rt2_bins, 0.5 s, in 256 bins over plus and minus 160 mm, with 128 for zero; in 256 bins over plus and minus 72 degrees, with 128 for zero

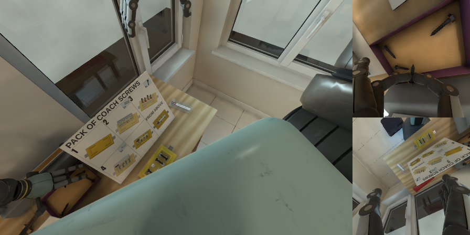R 460 -151 533, 1 0 -100, 0 100 0, 126, tips 0 -75 145, 23 74 147, 0 74 147, -23 74 147. L 368 366 52, 13 -24 -96, -1 97 -24, 2, tips 0 12 129, 23 -90 139, 0 -8 130, -23 -95 136. Camera 113 -27 707, 44 -22 -87, -44 -90 0

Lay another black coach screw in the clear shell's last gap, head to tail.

0 128 128 128 128 128 128 0 128 128 128 128 128 128 128 128 128 128 128 128 116 107 213 127 131 76 254 128 128 128 128 128 128 128 128 128 128 128 128
